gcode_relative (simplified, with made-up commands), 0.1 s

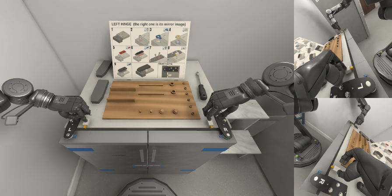R 380 -270 59, -2 1 -100, 1 100 1, 25, tips 15 26 124, 24 67 125, 6 66 125, -10 40 66, -21 39 59. L 384 263 28, -4 -27 -96, -11 96 -27, 0, tips 21 -44 80, 17 -48 124, 6 -43 75, -10 -40 66, -22 -38 60. Base. Head 0 43. Camera 125 -1 468, 65 0 -76, 0 -100 0

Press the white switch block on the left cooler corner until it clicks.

T1 G91 G1 X0.0 Y0.0 Z0.0 A0.0 B0.0 C0.0 S25.3
T2 G91 G1 X0.8 Y0.3 Z-3.0
T2 M100 (index) 0.1 -1.4 -0.2
